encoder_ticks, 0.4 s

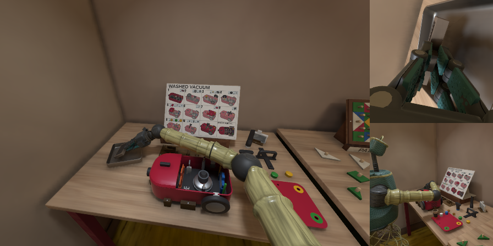R joints 77 -11 93 70 -65 -41 43, 610 567 73, -28 82 -50, 18 -47 -86, 11. Torso joints 592. Base. Camera 133 29 627, 81 28 -52, 33 -94 0
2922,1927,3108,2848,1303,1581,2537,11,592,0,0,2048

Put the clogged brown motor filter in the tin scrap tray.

2933,1927,3097,2847,1324,1588,2531,7,590,0,0,2048
